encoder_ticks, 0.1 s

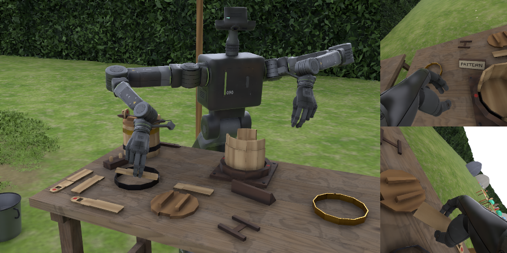R joints 81 97 -95 111 40 -46 53, 407 -563 98, 8 -23 -97, 94 -31 15, 38, tips 15 19 124, 24 72 125, 7 72 125, -10 42 56, -22 41 51. L joints 114 37 -103 110 86 -57 61, 462 44 229, -17 -15 -97, -93 35 10, 21, tips 15 -29 125, 24 -65 125, 6 -65 126, -10 -40 66, -21 -39 60. Torso joints 280. Base. Camera 1555 -809 638, -89 34 -31, 36 93 0
2970,3155,967,3311,2505,1519,2655,38,15,19,124,24,72,125,7,72,125,-10,42,56,-22,41,51,3344,2467,874,3296,3023,1398,2740,21,15,-29,125,24,-65,125,6,-65,126,-10,-40,66,-21,-39,60,280,0,0,2048

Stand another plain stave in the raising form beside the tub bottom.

2968,3138,991,3370,2467,1499,2608,23,16,29,122,23,67,124,7,68,123,-11,42,56,-21,41,52,3334,2440,893,3221,3075,1384,2702,21,15,-29,125,24,-65,125,6,-65,126,-10,-40,66,-21,-39,59,280,0,0,2048
